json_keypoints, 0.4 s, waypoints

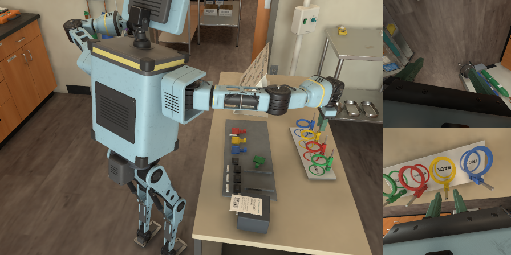R 483 -660 124, 1 -1 -100, 80 60 0, 29. L 336 401 246, 8 22 -97, -6 97 21, 110. Base. Camera -784 -903 992, 62 50 -60, 62 -79 -1
{"right": {"points": [482.8, -658.9, 244.2, 463.9, -674.4, 124.2, 502.9, -645.3, 124.2]}, "left": {"points": [326.6, 375.1, 362.4, 332.5, 464.7, 259.6, 340.1, 338.0, 231.7]}, "base": [0.0, 0.0, 0.000]}

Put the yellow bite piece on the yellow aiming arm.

{"right": {"points": [471.6, -642.3, 292.8, 456.1, -661.0, 172.8, 489.0, -625.2, 172.8]}, "left": {"points": [325.8, 374.1, 362.3, 332.4, 464.7, 260.4, 340.4, 338.2, 231.5]}, "base": [0.2, 0.1, 0.000]}
